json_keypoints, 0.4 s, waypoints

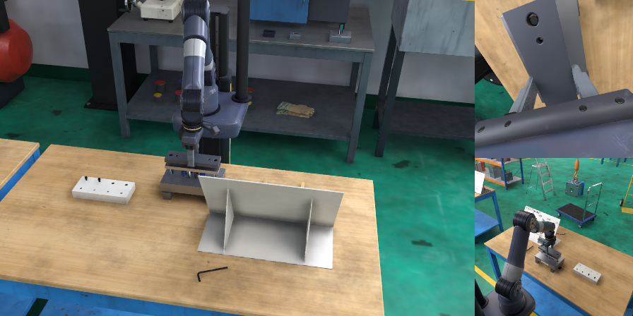R 521 85 961, 0 -1 -100, 100 1 0, 56. Base. Camera 1956 489 1969, -82 -14 -56, -18 98 2
{"arm": {"points": [521.2, 86.8, 1081.3, 482.8, 84.6, 961.4, 558.7, 85.7, 961.2]}, "base": [0.0, 0.0, 0.000]}

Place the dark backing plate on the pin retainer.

{"arm": {"points": [521.1, 86.8, 1072.1, 488.0, 84.5, 952.2, 553.9, 85.4, 952.0]}}
